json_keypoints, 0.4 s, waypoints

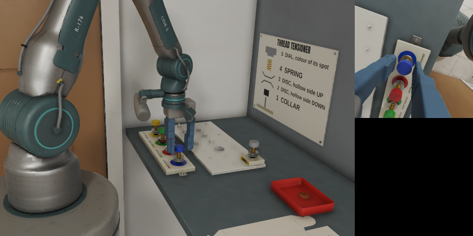R 403 -156 61, 0 0 -100, -66 75 0, 39. Base. Camera -549 -507 517, 89 32 -33, 34 -94 2
{"arm": {"points": [403.2, -155.4, 181.4, 422.9, -177.4, 61.4, 384.0, -133.6, 61.3]}, "base": [0.0, 0.0, 0.000]}

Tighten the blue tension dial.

{"arm": {"points": [398.9, -171.4, 181.3, 427.1, -167.7, 61.1, 369.0, -175.2, 61.5]}, "base": [0.2, 0.0, 0.000]}
